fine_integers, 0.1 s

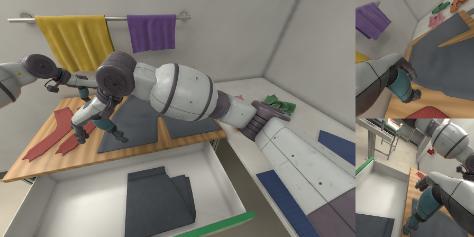R 518 257 326, 1 1 -100, 3 100 1, 119, tips 21 -14 152, 30 130 154, 6 130 155. L 793 407 291, 16 5 -99, -68 73 -7, 40, tips 22 -28 153, 30 -88 154, 6 -89 155. Base. Head 0 42. Camera 239 0 672, 74 0 -67, 0 -100 0
51768,25748,32602,395,31356,159,11900,2130,-1359,15191,2995,12960,15360,575,13027,15451,79331,40722,29113,-10935,27673,-173,3987,2176,-2797,15282,2986,-8785,15412,589,-8862,15483,0,0,0,1,7341

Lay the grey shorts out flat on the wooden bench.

51585,25725,32699,391,31337,159,11900,2124,-1353,15192,2996,12954,15362,572,13022,15453,79161,40719,29271,-10932,27642,-178,3975,2184,-2835,15284,2986,-8737,15410,537,-8814,15430,4317,1090,-474,-2,7340
